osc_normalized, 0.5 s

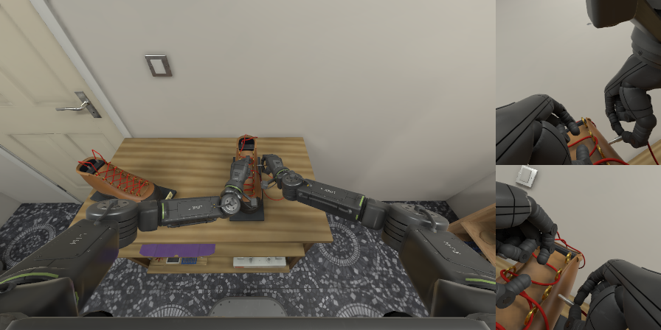R 614 -59 137, 46 40 -80, 86 2 50, 0, tips 16 31 90, 16 45 91, 5 38 54, -8 35 48, -18 34 44. L 591 -6 163, 76 -32 -57, -59 4 -81, 6, tips 14 -26 91, 15 -53 91, 6 -36 62, -8 -34 55, -18 -32 50. Base. Head 0 50. Camera 132 0 718, 64 0 -77, 0 -100 0

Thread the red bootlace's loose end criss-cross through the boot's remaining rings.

[0.001, 0.013, -0.002, 0.000, 0.000, 0.000, 1.00, -0.010, 0.002, -0.003, 0.000, 0.000, 0.000, 0.000, 0.000, 0.000, 0.000, 0.000, 0.000, 0.000, 0.000, 0.000, 0.008, -0.007, -0.012, 0.000, 0.000, 0.000, 0.85, 0.000, 0.000, 0.000, 0.000, 0.000, 0.000, 0.000, 0.000, 0.000, 0.000, 0.000, 0.000, 0.000, 0.000, 0.000, 0.000, 0.000, 0.000, 0.000, 0.000]
